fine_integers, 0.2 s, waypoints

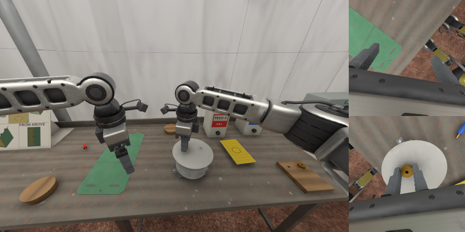R 468 -13 146, 0 0 -100, 98 -21 0, 24. L 381 168 183, 4 -8 -100, -87 -50 0, 110. Base. Camera 130 6 459, 88 5 -48, 6 -100 0
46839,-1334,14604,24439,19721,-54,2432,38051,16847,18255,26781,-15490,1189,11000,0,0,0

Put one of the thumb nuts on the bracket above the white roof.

46837,-1332,14409,28729,12582,53,140,38059,16876,18290,26779,-15489,1191,11000,0,2,1
